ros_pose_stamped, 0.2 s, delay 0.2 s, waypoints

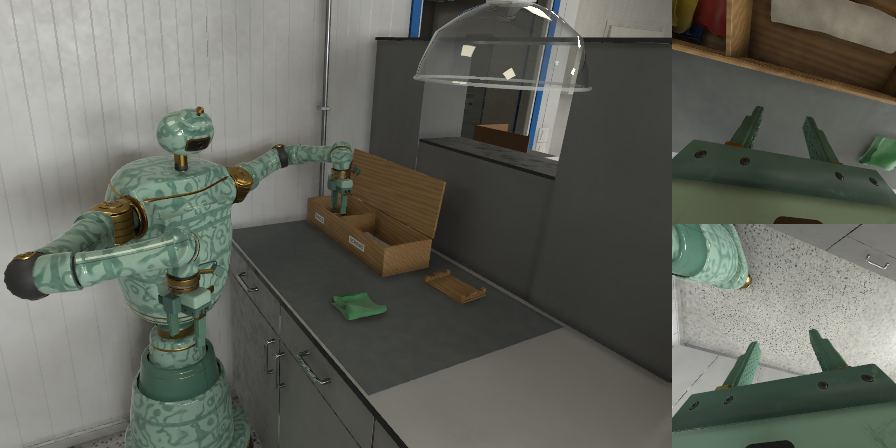R 424 -342 1040, -1 0 -100, 100 -1 -1, 68. L 325 532 1085, 0 1 -100, 85 -52 -1, 56. Base. Camera 1119 -976 1644, -44 83 -34, 87 48 5
right_pose: {position: {x: 0.4244, y: -0.3420, z: 1.0402}, orientation: {x: -0.710, y: -0.704, z: 0.002, w: 0.003}}
right_gripper: {position: 0.0683}
left_pose: {position: {x: 0.3246, y: 0.5315, z: 1.0854}, orientation: {x: -0.873, y: -0.488, z: -0.001, w: 0.004}}
left_gripper: {position: 0.0563}
base: {forward: 0.0000, left: 0.0000, turn_left: 0.000}

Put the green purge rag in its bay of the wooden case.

right_pose: {position: {x: 0.4245, y: -0.3418, z: 1.0401}, orientation: {x: -0.710, y: -0.704, z: 0.001, w: 0.005}}
left_pose: {position: {x: 0.3822, y: 0.4554, z: 1.0755}, orientation: {x: -0.874, y: -0.487, z: -0.003, w: 0.001}}
base: {forward: -0.0004, left: 0.0003, turn_left: 0.000}
